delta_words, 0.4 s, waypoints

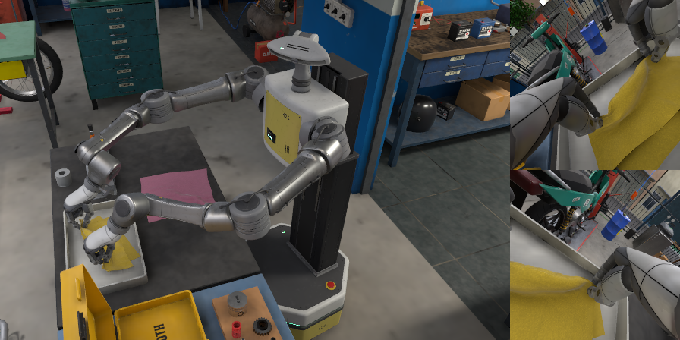R -537 1070 1075, 0 100 0, -94 0 -35, 0, tips 18 45 132, 18 61 134, 7 48 68, -12 47 60. L -431 1072 928, -1 100 0, 94 0 35, 0, tips 17 -42 134, 18 -58 135, 7 -49 68, -11 -46 60. Base. Camera 1108, 2 61 79, 100 -3 0

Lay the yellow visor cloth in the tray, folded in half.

R right 0t501514494i502484493m500500500r500500500 L right 16 up 2 away 12 tipaway 0 open 1t501482493i503517493m500500500r500500500 B500500500
